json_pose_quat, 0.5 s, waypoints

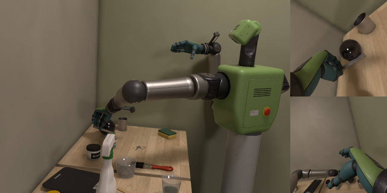R 353 155 492, -40 83 -40, 73 55 42, 96, tips 15 -12 123, 21 106 124, 4 106 125, -13 107 122, -28 104 102. L 480 555 72, 15 34 -93, -99 2 -16, 5, tips 15 -35 124, 21 -55 125, 4 -55 125, -12 -54 122, -28 -53 110. Camera -977 1068 607, 86 -46 -23, -45 -89 6
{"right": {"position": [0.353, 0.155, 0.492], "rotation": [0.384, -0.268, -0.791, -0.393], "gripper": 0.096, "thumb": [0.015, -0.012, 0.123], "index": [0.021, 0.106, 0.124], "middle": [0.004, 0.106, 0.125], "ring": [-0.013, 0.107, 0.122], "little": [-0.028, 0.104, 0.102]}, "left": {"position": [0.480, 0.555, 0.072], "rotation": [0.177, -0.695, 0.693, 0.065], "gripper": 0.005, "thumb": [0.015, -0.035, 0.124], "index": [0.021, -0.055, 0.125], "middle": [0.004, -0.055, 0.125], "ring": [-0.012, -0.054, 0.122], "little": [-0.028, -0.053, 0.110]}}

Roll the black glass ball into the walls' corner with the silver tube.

{"left": {"position": [0.518, 0.561, 0.073], "rotation": [0.182, -0.643, 0.742, 0.060], "gripper": 0.000, "thumb": [0.020, -0.072, 0.105], "index": [0.020, -0.035, 0.115], "middle": [0.005, -0.045, 0.120], "ring": [-0.012, -0.047, 0.119], "little": [-0.028, -0.054, 0.110]}}
